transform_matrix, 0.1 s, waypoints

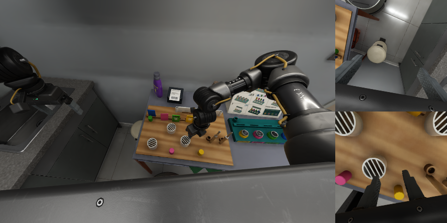R 370 -175 112, 3 1 -100, 40 -92 0, 44. L 415 395 337, 0 0 -100, 4 100 0, 110. Base. Camera 123 -5 712, 57 -4 -82, -8 -100 0
right matrix: 0.916 0.401 0.027 0.370 0.401 -0.916 0.008 -0.175 0.028 0.003 -1.000 0.112; gripper: 0.044
left matrix: -0.999 0.044 -0.001 0.415 0.044 0.999 0.003 0.395 0.001 0.003 -1.000 0.337; gripper: 0.110
base: 0.000 0.000 0.000

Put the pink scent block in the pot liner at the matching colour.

right matrix: 0.913 0.401 0.074 0.317 0.399 -0.916 0.036 -0.063 0.082 -0.003 -0.997 0.085
left matrix: -0.999 0.044 0.000 0.415 0.044 0.999 0.002 0.395 0.000 0.002 -1.000 0.337
